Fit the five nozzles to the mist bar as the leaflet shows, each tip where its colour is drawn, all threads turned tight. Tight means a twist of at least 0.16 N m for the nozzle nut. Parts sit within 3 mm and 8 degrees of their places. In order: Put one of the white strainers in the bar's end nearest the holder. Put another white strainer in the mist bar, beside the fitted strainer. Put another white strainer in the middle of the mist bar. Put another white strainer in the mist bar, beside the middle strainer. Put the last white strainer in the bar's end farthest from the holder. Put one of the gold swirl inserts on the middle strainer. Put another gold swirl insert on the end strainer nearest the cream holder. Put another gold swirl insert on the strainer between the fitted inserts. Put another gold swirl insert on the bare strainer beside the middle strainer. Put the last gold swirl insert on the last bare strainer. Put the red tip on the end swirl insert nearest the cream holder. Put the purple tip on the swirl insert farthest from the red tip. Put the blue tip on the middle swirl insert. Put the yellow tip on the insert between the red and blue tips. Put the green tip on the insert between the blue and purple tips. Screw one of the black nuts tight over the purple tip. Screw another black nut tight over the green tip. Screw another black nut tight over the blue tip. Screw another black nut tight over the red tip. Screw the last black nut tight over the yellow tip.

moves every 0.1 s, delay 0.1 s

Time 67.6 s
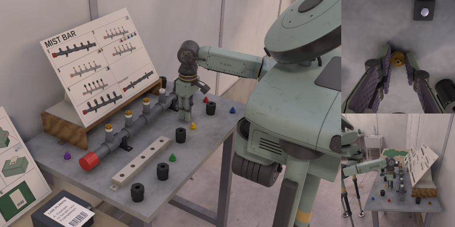C532 R517694562500600500554499584020e602647535

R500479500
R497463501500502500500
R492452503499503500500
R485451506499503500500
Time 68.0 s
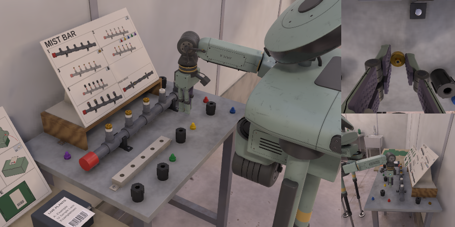C532 R516683562500600500556500583020e600643534

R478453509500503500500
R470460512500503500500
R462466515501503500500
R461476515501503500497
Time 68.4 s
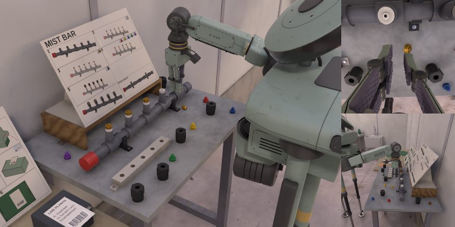C532 R506664566500600499560501580012e588633536

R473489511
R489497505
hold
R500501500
